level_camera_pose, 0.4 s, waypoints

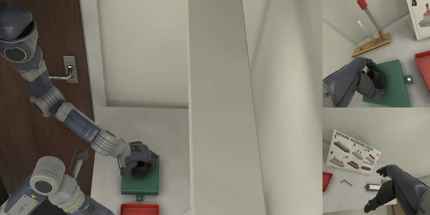R -120 1262 579, 0 100 0, 91 0 -42, 96, tips 15 -12 123, 21 106 124, 4 106 125, -13 107 122, -28 104 102. L -32 1612 967, 0 100 0, -92 0 -39, 62, tips 15 -9 124, 24 -85 126, 6 -85 126, -10 -40 66, -22 -39 59. Base. Camera 1664, 2 79 61, 100 -2 0
R470816395500600500591500458096t500500500i500500500m500500500r500500500l500500500 L492903492500600500408500461062t500500500i500500500m500500500r500500500l500500500 B500500500

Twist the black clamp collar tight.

L492903492500600501461501408061m499500500
